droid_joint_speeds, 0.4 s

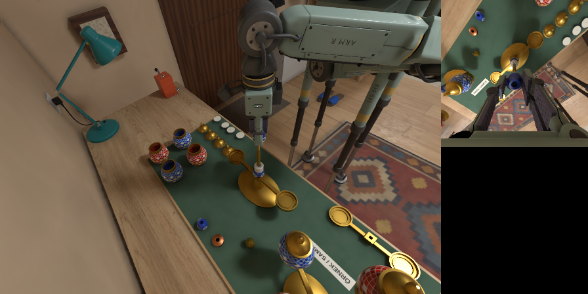R joints -66 117 71 101 59 102 5, 660 64 291, 0 0 -100, -73 -68 0, 31. Torso joints 612. Base. Camera 926 312 664, -34 -57 -75, -76 63 -14

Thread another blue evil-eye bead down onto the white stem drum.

[-0.02, -0.07, 0.06, 0.10, 0.07, -0.08, -0.02, 0.79, 0.000, 0.000, 0.000, 0.000]
